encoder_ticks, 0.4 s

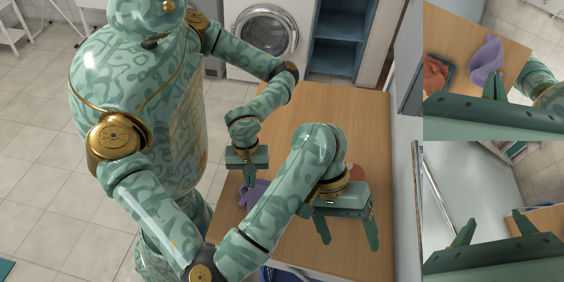R joints 78 38 -53 107 153 164 76, 538 -267 1151, 43 -31 -85, -85 18 -49, 80. L joints 71 5 -84 117 104 -125 68, 306 -55 979, 13 -10 -99, -98 -15 -12, 2. Torso joints 375. Base. Camera 416 -638 1790, -24 64 -73, 96 28 -6
2938,2483,1440,3264,3788,3918,2912,80,2856,2110,1087,3382,3231,631,2823,2,375,0,0,2048

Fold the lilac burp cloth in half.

2939,2483,1440,3264,3787,3918,2912,80,2913,2139,1108,3447,3272,631,2831,3,375,0,0,2048
